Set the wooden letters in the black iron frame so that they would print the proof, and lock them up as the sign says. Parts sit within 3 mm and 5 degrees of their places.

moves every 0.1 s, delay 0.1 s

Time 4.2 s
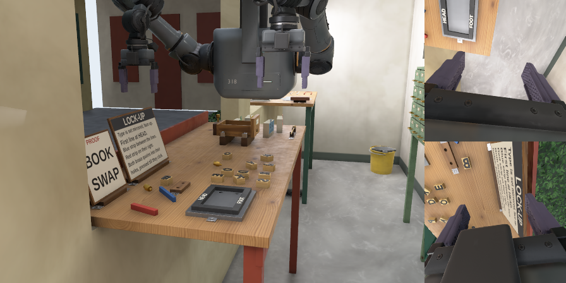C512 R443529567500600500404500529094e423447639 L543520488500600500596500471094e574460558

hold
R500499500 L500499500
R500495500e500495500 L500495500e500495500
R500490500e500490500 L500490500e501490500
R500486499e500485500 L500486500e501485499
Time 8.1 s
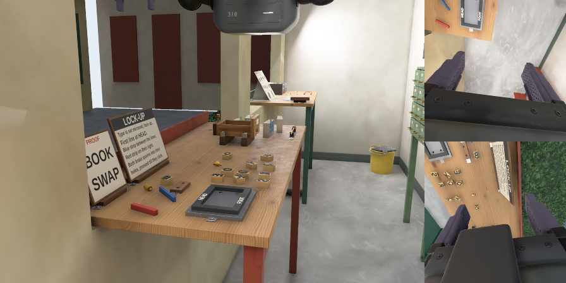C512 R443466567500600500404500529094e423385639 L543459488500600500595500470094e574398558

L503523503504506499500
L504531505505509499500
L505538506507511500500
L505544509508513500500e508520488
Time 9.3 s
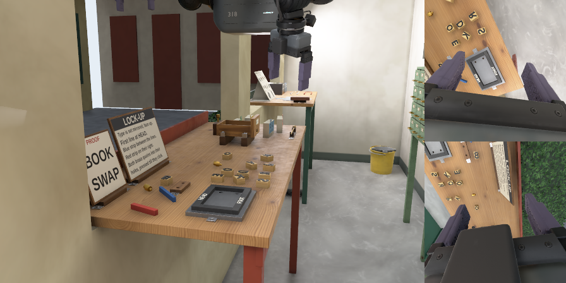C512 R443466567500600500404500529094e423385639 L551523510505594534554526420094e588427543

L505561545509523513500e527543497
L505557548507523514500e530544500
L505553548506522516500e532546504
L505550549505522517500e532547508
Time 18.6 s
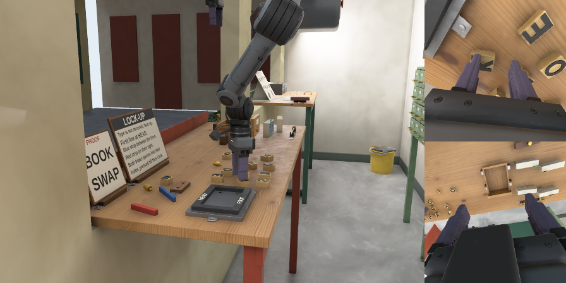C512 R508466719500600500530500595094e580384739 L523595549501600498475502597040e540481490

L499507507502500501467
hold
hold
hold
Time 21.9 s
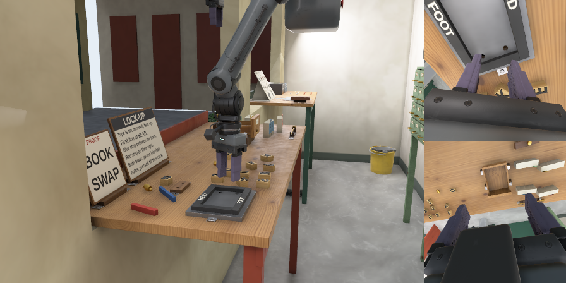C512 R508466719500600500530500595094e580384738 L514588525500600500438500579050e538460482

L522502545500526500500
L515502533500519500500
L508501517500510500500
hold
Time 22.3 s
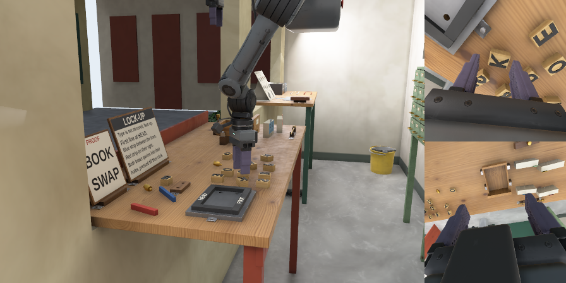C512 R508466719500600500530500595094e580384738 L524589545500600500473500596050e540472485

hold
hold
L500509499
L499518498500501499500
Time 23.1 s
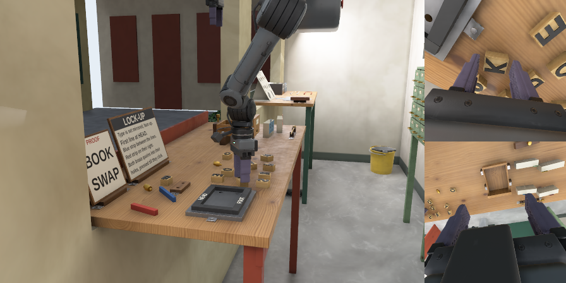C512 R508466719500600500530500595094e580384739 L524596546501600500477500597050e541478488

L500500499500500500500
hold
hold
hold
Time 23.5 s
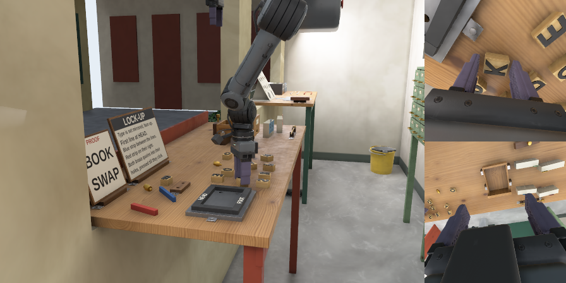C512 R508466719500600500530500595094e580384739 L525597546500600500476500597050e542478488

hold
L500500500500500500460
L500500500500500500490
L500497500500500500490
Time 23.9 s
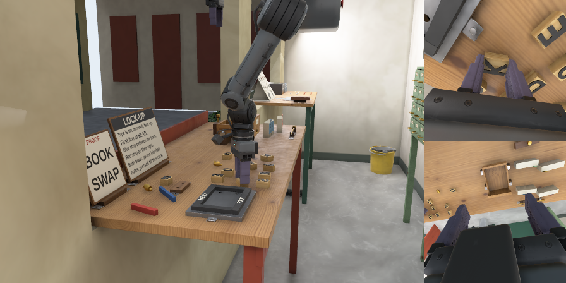C512 R508466719500600500530500595094e580384739 L525597545500600500476500597037e542478488

L500484500500500500490
L499472498500499500500
L493473486500492500500
L487481473500484500500
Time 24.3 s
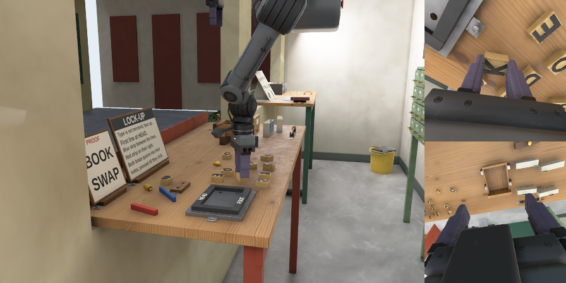C512 R508466719500600500530500595094e580384739 L524591545500600500476500597037e540473486

L480491458500476500500
L475498448500470500500
L473500443500468500500
L473501443500467500500
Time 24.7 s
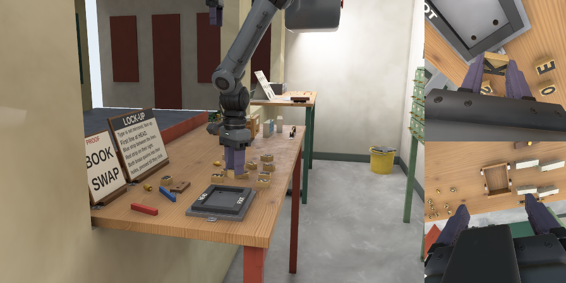C512 R508466719500600500530500595094e580384739 L516586528500600500444500583037e538460482

L472501443500467500500
L474501445500469500500
L479500455500474500500
L485500467500481500500
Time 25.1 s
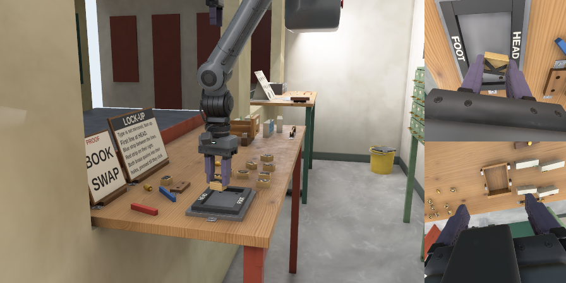C512 R508466719500600500530500595094e580384739 L502586501500600500409500541037e537453481

L491500482499490500500
L497500495499497500500
hold
hold
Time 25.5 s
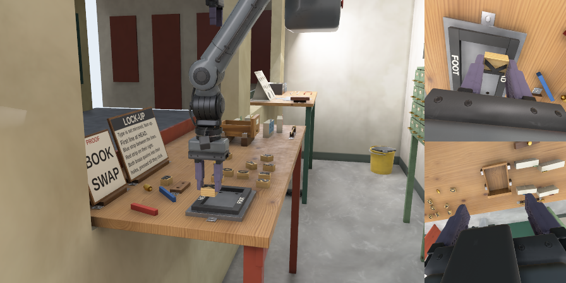C512 R508466719500600500530500595094e580384739 L499586494500600500404500529037e537453481

L501508500
L501516499
L500516500
L498512499
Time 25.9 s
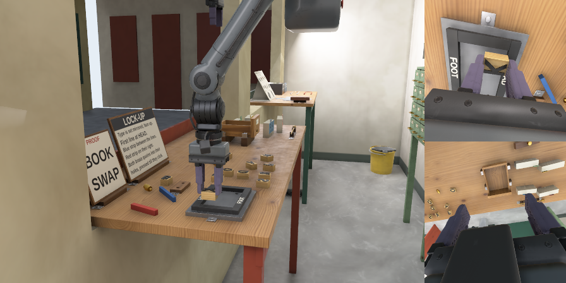C512 R508466719500600500530500595094e580384738 L499590494500600500404500529037e538457482

L498509498
L498507498
L499504499
hold
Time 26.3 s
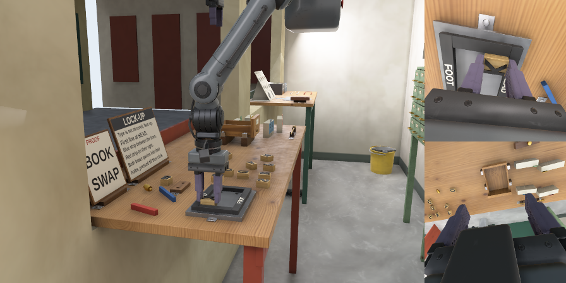C512 R508466719500600500530500595094e580384738 L498594494500600500404500529037e538462483

L500500500
hold
L500500500500500500510
hold
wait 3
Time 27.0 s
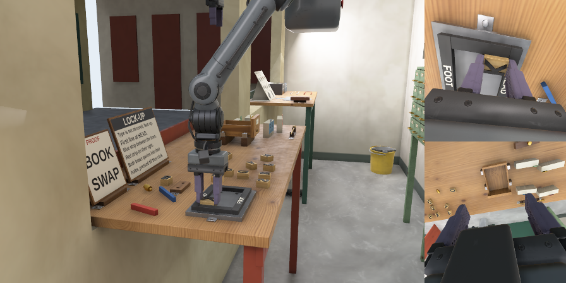C512 R508466719500600500530500595094e580384739 L498594494500600500404500529040e538462483

hold
L500499500
L500494500
L501487502
L501483506
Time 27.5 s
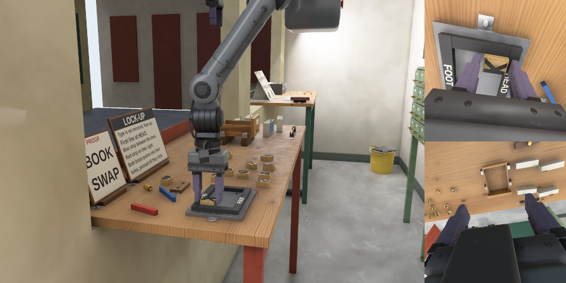C512 R508466719500600500530500595094e580384739 L498593494500600500404500529047e538461482

L500484513500500500503
L499490529
L499497545
L500501554
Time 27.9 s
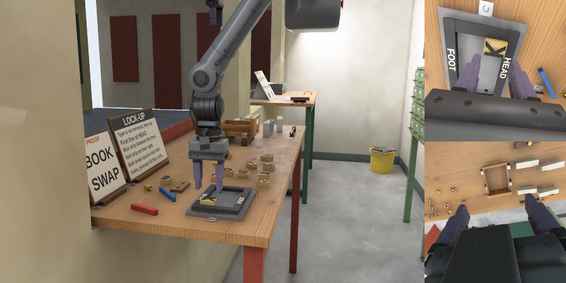C512 R508466719500600500530500595094e580384739 L498587500500600500404500529047e537456482

L502502555
L504502555
L507502555
L510502554
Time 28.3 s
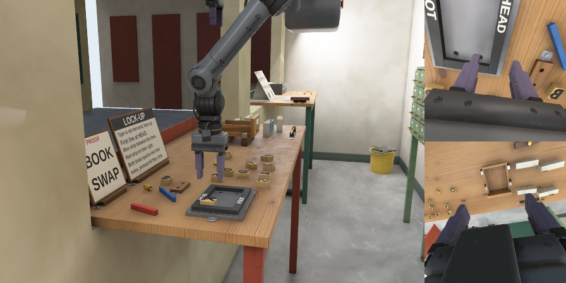C512 R508466719500600500530500595094e580384738 L500587525500600500404500529050e537466484

L512502554
L514502554
L517502553
L518502551
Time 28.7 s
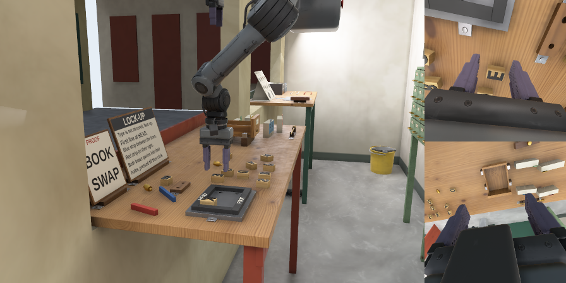C512 R508466719500600500530500595094e580384738 L505588549500600500404500529050e536481491

L516502548
L514501539
L511501529
L506501515
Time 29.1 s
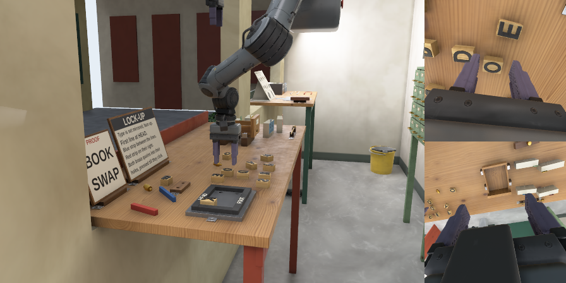C512 R508466720500600500530500595094e580384738 L513589569500600500404500529050e536494502

hold
hold
hold
hold
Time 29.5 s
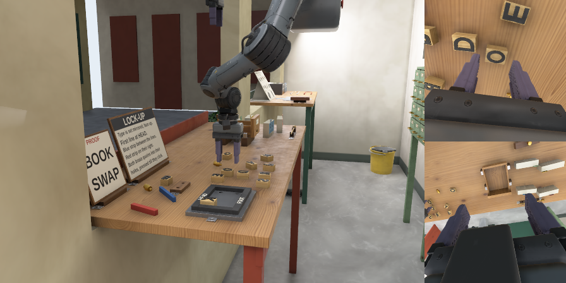C512 R508466719500600500530500595094e580384738 L515589573500600500404500529050e536497504

L500509500500499500497
L499518500
L500520500
L500516500
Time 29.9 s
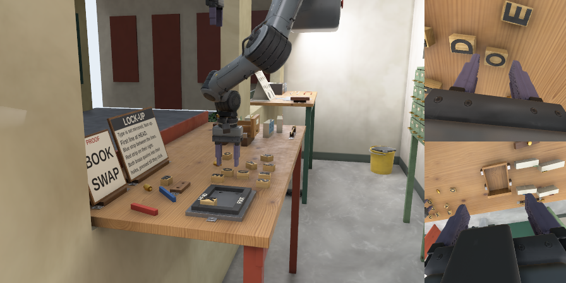C512 R508466719500600500530500595094e580384739 L514593573500600500404500528050e536498505

L500510500500500500460
L500503500500500500460
L500500500501500501490
L500498500501500501490
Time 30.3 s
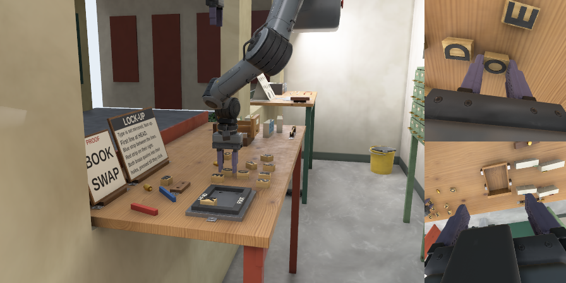C512 R508466719500600500530500595094e580384739 L514598573500600500404500528037e537499506

L500487500500500500490
L498475499
L495473491
L492478481
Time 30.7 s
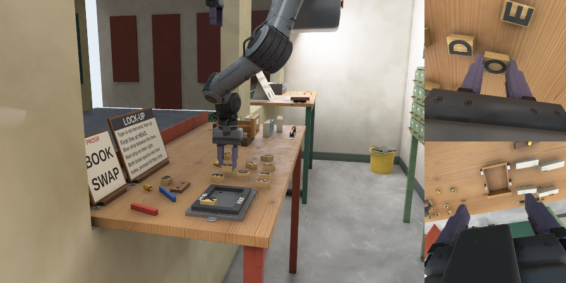C512 R508466719500600500530500595094e580384739 L514592573499600500404499528037e537497504

L486488466
L480497453
L479501447
L482501446
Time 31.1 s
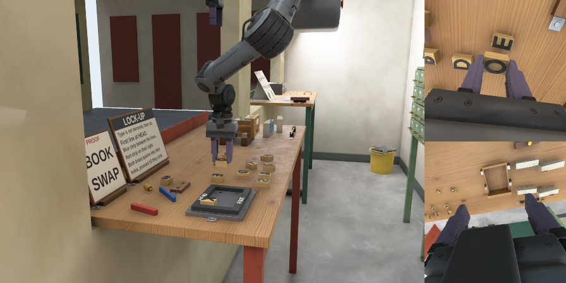C512 R508466719500600500530500595094e580384739 L508586559500600500404500528037e536487495

L487500445
L491500444
L495501444
L499501444
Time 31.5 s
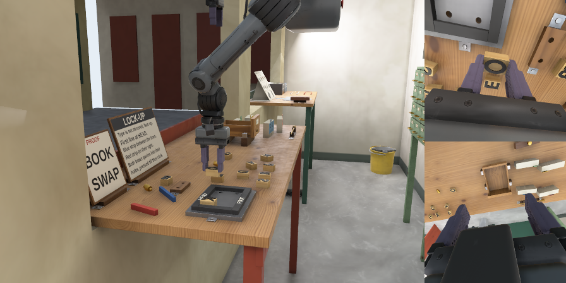C512 R508466719500600500530500595094e580384739 L501586534500600500404500528037e537471486

L501500444
L502500446
L503500456500501500500
L503500469
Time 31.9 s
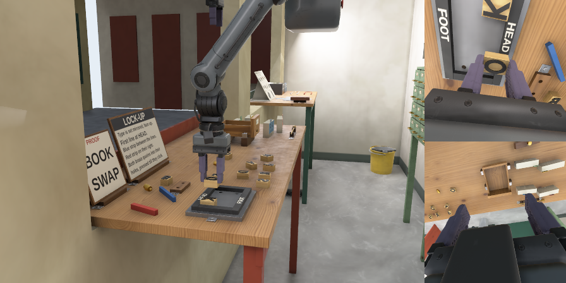C512 R508466719500600500530500595094e580384739 L501586510500600500404500528037e538457482

L501500484
hold
hold
hold
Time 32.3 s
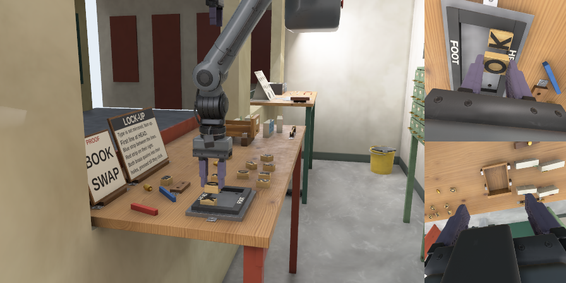C512 R508466719500600500530500595094e580384739 L501586501500600501404500529037e537454481

hold
L500508500
L500515500499499500500
L500516500
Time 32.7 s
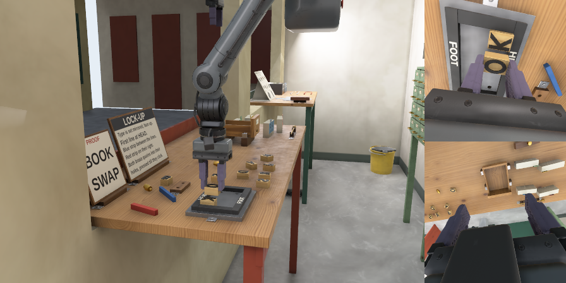C512 R508466719500600500530500595094e580384739 L501589501500600500404500529037e538455481

L498512499
L497509498500500500500
L497507499
L498504499
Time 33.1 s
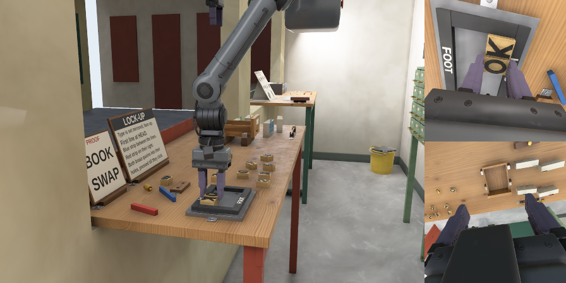C512 R508466719500600500530500595094e580384738 L500594501500600500404500528037e539462482

hold
hold
L500500499500500500510
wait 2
L500500500
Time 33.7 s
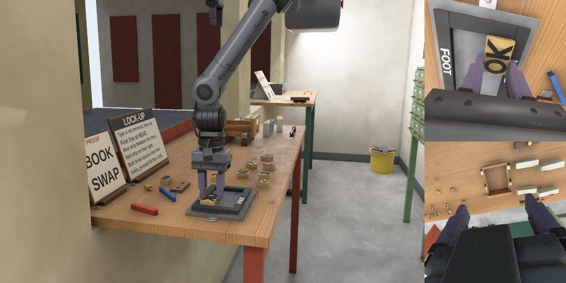C512 R508466719500600500530500595094e580384739 L500595501500600500404500529039e539463483

hold
hold
L500496500
L500490501
L499484503500501500500
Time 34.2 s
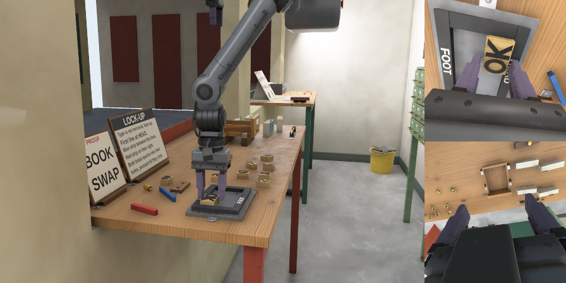C512 R508466719500600500530500595094e580384739 L500594501500600500404500529047e539462483

L498482509500503500500
L493486522500508500503
L487494538500514500500
L484500550500518500500
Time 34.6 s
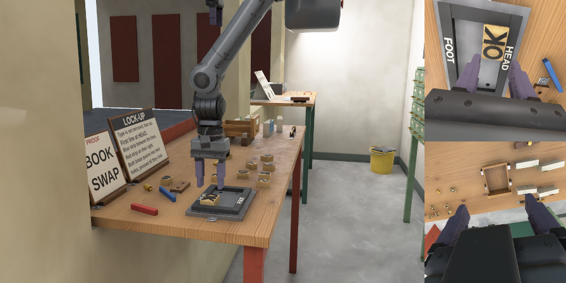C512 R508466719500600500530500595094e580384739 L499587505500600499406500534047e537458482

L483501554500520500500
L482501555500521500500
L482501554500521500500e484533521
L486501555500521500500e482532524
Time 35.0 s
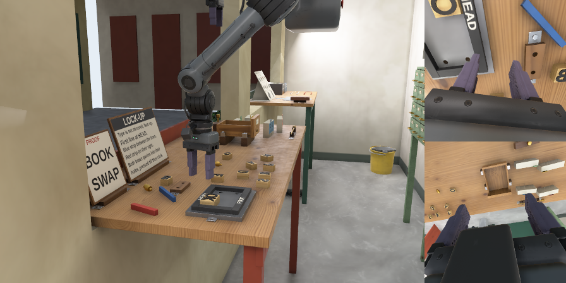C512 R508466719500600500530500595094e580384738 L492587528500600500421500561050e535472488

L490501555500521500500
L497502556500521499500
L501501556500522500500
L506501556500522500500
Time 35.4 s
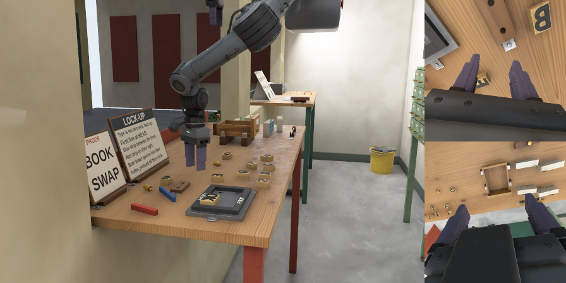C512 R508466719500600500530500595094e580385738 L488588553500600500444500583050e527486499

L511502556500522500500
L514502555500522500500
L517501554500522499500
L519501553500522499500
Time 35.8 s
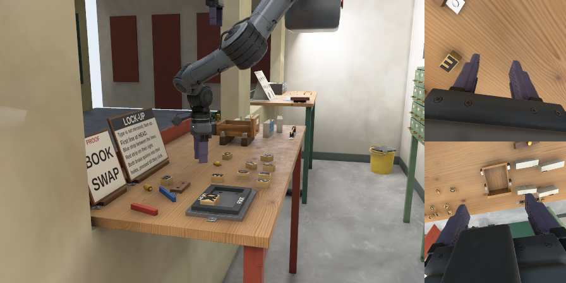C512 R508466719500600500530500595094e580385738 L493588578500600500476500597050e521496514

L521501553501521500500e487513537
L523501553501521500500e481506538
L524501551500521500500e478502542
L525501549500520500500e480501544
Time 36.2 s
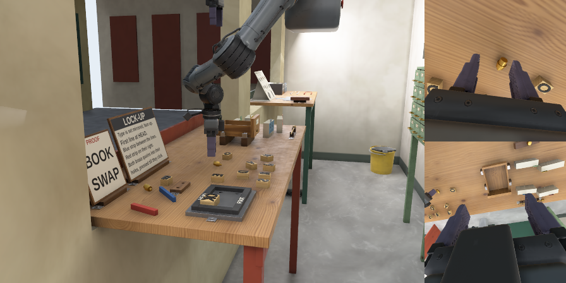C512 R508466719500600500530500595094e580384738 L502589602500600500509500600050e515502531

L526501547500519500500e483500545
L523500540500517500500e485497542
L519500532500513500500e490497534
L512500520500508500500
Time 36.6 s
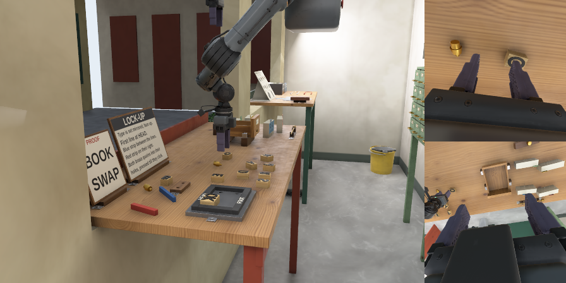C512 R508466720500600500530500595094e580384738 L514589622500600500538500592050e508502550

L506500508500504499500
hold
L499500500
hold
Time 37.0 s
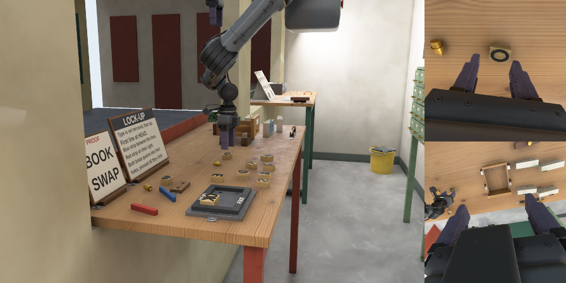C512 R508466719500600500530500595094e580384738 L517589627500600500545500589050e507502556

L500505502
L500514504
L501518505
L501518503
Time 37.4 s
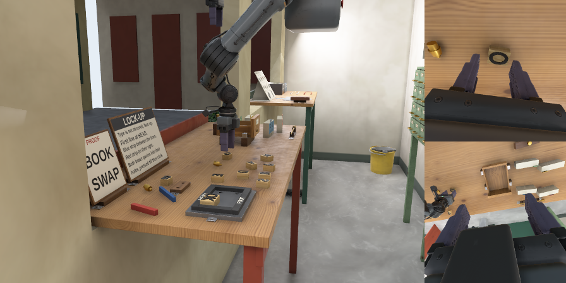C512 R508466719500600500530500595094e580384739 L517592628500600500545500589050e507503557

L500514501500500500460
L500506500500500500460
L500501500501500500460
hold
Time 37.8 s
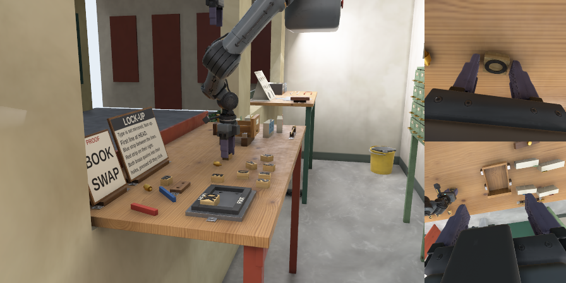C512 R508466719500600500530500595094e580384739 L517598629501600500545500589050e509504559

L500500499500500500460
hold
L500492500
L500478500
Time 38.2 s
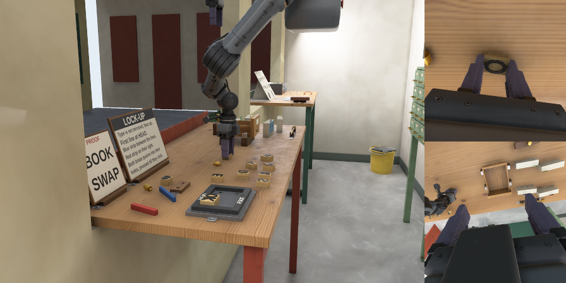C512 R508466719500600500530500595094e580384739 L517598629500600500545500589037e509504558

L496472495500497500500
L490476486500493500500e488487487
L482485472499488500500e480477478
L474493460499483500500e484476465
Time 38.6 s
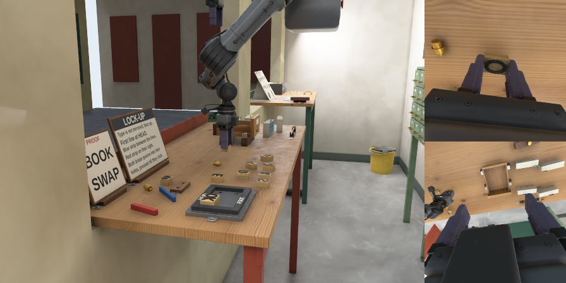C512 R508466719500600500530500595094e580384739 L515588626500600501540499591037e505500555

L469499452500480500500e495482455
L468501450500479500500
L469501450500478500500
L471500449500478500500
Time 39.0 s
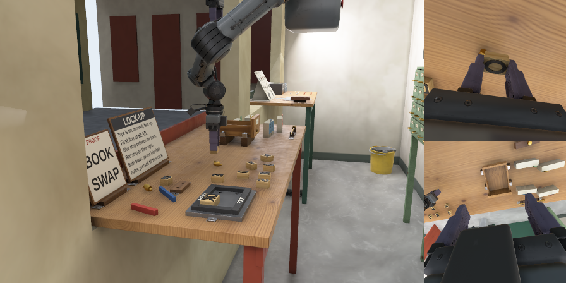C512 R508466719500600500530500595094e580385739 L502586606500600500512500599037e502492537

L477500446500478500500
L483501444500477500500
L489501443500476500500
L495500441500476500500
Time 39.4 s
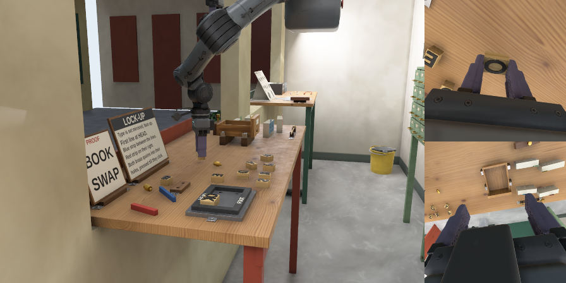C512 R508466719500600500530500595094e580385739 L491586583500600500478500597037e507485518

L500500441500476500500
L504501442500476501500
L508501442500477501500
L511500442500477500500
